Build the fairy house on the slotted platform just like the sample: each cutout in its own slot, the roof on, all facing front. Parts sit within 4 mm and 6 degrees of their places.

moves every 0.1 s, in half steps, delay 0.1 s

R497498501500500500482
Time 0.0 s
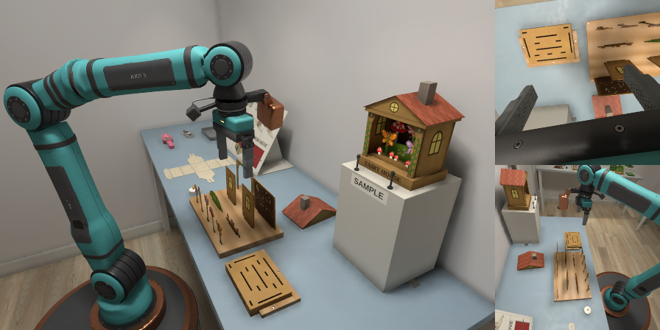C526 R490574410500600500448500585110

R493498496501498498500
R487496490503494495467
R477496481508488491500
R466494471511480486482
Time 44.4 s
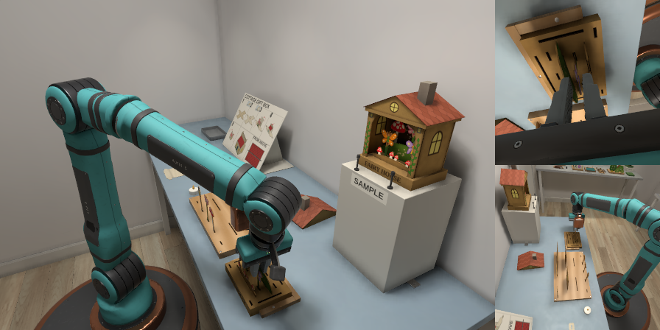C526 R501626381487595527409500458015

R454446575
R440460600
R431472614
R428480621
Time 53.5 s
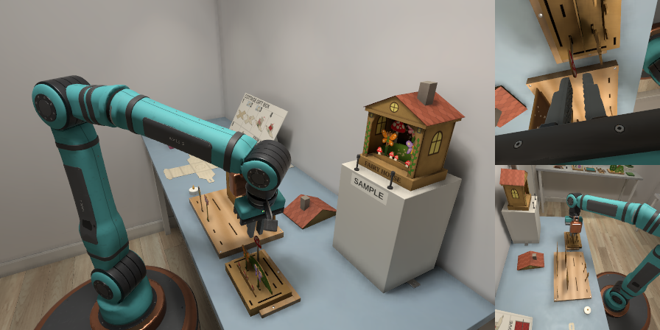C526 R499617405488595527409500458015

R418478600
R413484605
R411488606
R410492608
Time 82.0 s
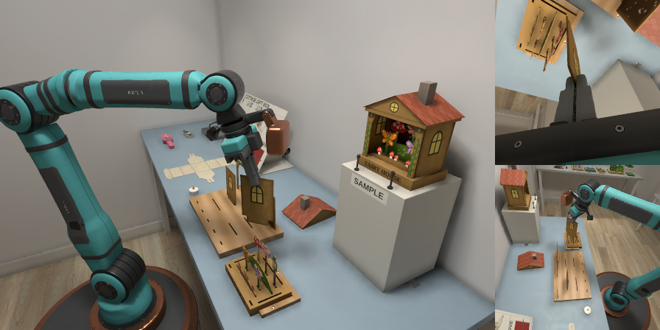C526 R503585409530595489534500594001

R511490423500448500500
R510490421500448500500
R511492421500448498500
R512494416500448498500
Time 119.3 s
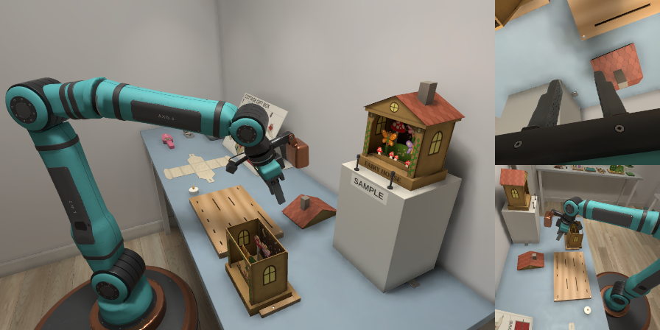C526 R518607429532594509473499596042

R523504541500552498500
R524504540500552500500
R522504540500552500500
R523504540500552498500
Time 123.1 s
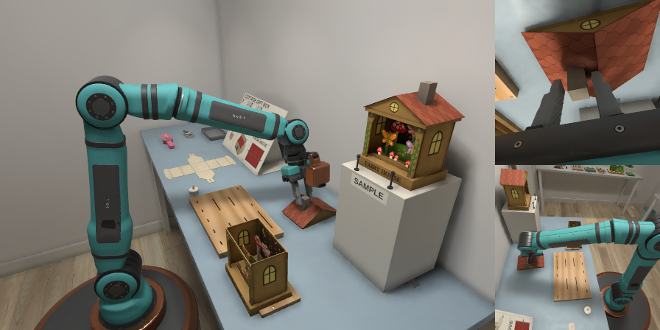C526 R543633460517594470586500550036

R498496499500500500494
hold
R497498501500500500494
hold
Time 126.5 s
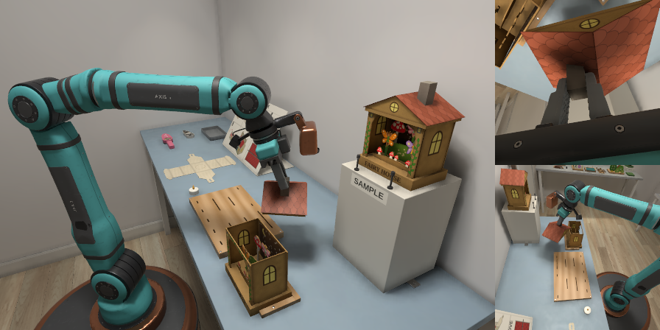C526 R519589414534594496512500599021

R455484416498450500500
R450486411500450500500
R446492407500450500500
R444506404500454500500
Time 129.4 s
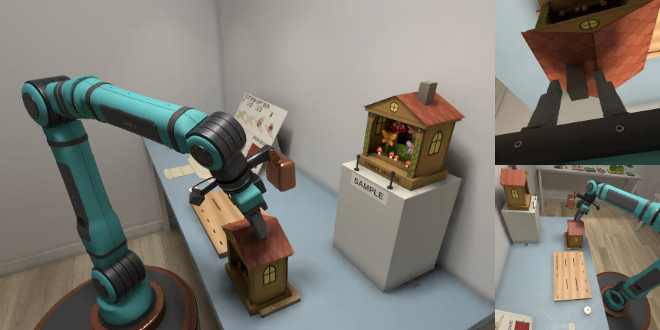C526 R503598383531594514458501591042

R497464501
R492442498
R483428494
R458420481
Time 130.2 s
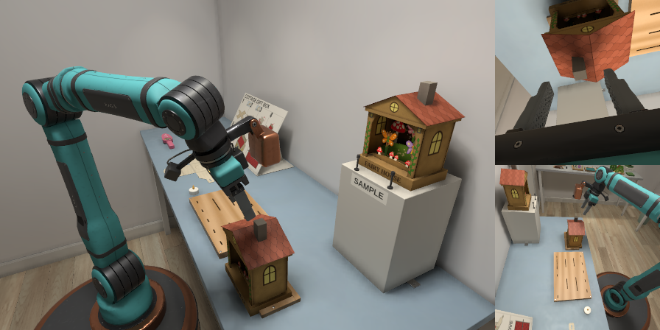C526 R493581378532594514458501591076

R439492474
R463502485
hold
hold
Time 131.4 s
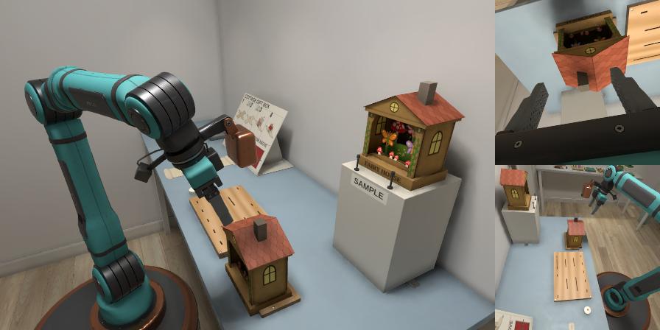C526 R483580374531594514458501591080

done
